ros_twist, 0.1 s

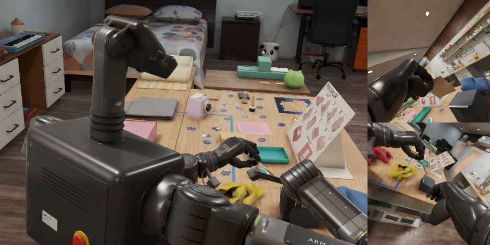R 433 -196 927, 17 14 -97, 89 39 22, 48, tips 15 15 124, 21 78 125, 4 79 125, -13 79 121, -27 81 110. L 572 -15 958, 81 -36 -47, -43 19 -88, 0, tips 15 -39 123, 21 -50 125, 4 -51 125, -12 -47 121, -27 -49 109. Base. Camera -456 -607 1523, 71 60 -37, 66 -75 4

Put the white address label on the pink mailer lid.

right_twist: {linear: {x: 0.005, y: -0.009, z: -0.004}, angular: {x: 0.02, y: 0.01, z: 0.00}}
right_gripper: {position: 0.048}
right_thumb: {thumb_x: 0.000, thumb_y: 0.000, thumb_z: 0.000}
right_index: {index_x: 0.000, index_y: 0.000, index_z: 0.000}
right_middle: {middle_x: 0.000, middle_y: 0.000, middle_z: 0.000}
right_ring: {ring_x: 0.000, ring_y: 0.000, ring_z: 0.000}
right_little: {little_x: 0.000, little_y: 0.000, little_z: 0.000}
left_twist: {linear: {x: 0.005, y: -0.009, z: -0.003}, angular: {x: 0.00, y: 0.00, z: 0.00}}
left_gripper: {position: 0.000}
left_thumb: {thumb_x: 0.000, thumb_y: 0.000, thumb_z: 0.000}
left_index: {index_x: 0.000, index_y: 0.000, index_z: 0.000}
left_middle: {middle_x: 0.000, middle_y: 0.000, middle_z: 0.000}
left_ring: {ring_x: 0.000, ring_y: 0.000, ring_z: 0.000}
left_little: {little_x: 0.000, little_y: 0.000, little_z: 0.000}
cmd_vel: {linear: {x: -0.033, y: 0.044}, angular: {z: 0.02}}
